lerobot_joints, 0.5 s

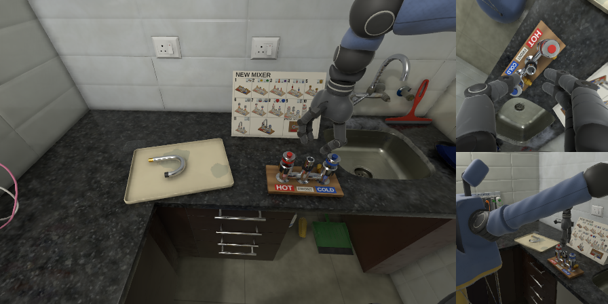R joints 138 56 -128 130 -76 20 132, 574 -343 205, 1 0 -100, 90 44 1, 44, tips 0 -34 177, 15 32 178, -15 33 178. Torso joints 659. Base. Head -6 44. Camera 135 -16 619, 72 -7 -70, -10 -99 -1
{"j1.pos": 137.7, "j2.pos": 55.6, "j3.pos": -128.5, "j4.pos": 130.0, "j5.pos": -76.0, "j6.pos": 20.3, "j7.pos": 131.8, "grip.pos": 29, "thumb_x.pos": 0.0, "thumb_y.pos": -33.7, "thumb_z.pos": 176.7, "index_x.pos": 15.2, "index_y.pos": 32.4, "index_z.pos": 178.3, "middle_x.pos": -15.2, "middle_y.pos": 32.6, "middle_z.pos": 178.3, "t1.pos": 659.3, "forward.pos": 0.0, "left.pos": 0.0, "turn_left.pos": 0.0, "pan.pos": -5.9, "tilt.pos": 43.9}

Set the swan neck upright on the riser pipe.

{"j1.pos": 132.5, "j2.pos": 44.1, "j3.pos": -125.1, "j4.pos": 127.3, "j5.pos": -69.8, "j6.pos": 20.7, "j7.pos": 112.8, "grip.pos": 23, "thumb_x.pos": 0.0, "thumb_y.pos": -27.2, "thumb_z.pos": 175.7, "index_x.pos": 15.2, "index_y.pos": 26.8, "index_z.pos": 177.3, "middle_x.pos": -15.2, "middle_y.pos": 26.8, "middle_z.pos": 177.3, "t1.pos": 660.6, "forward.pos": 0.0, "left.pos": 0.0, "turn_left.pos": 0.0, "pan.pos": -5.7, "tilt.pos": 43.9}
